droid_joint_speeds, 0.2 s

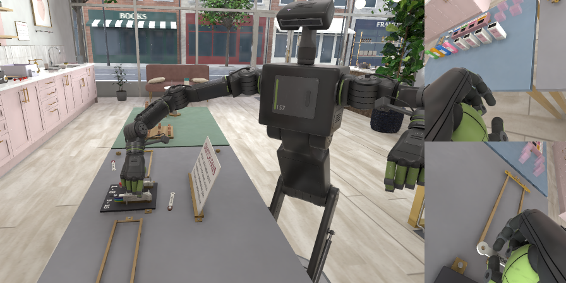R joints 66 55 -81 72 104 -44 -39, 569 -318 74, 0 1 -100, 72 69 1, 1, tips 18 34 106, 18 57 108, 7 44 67, -10 42 59, -21 40 54. L joints 78 89 -69 119 81 -62 22, 429 371 266, 1 0 -100, -98 20 -1, 8, tips 17 -30 107, 18 -64 108, 7 -43 74, -10 -40 66, -22 -39 60. Torso joints 462. Base. Camera 1119 382 561, -76 -56 -32, -60 80 2

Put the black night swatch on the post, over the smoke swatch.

[-0.08, 0.50, 0.14, 0.34, 0.21, -0.20, -0.10, 1.00, 0.000, 0.000, 0.000, 0.000, 0.000, 0.000, 0.000, 0.000, 0.000, 0.000, 0.000, 0.000, 0.000, 0.000, 0.000, 0.00, -0.01, 0.00, -0.01, 0.00, 0.00, 0.00, 0.91, 0.000, 0.000, 0.000, 0.000, 0.000, 0.000, 0.000, 0.000, 0.000, 0.000, 0.000, 0.000, 0.000, 0.000, 0.000, 0.000, 0.000, 0.000, 0.00]
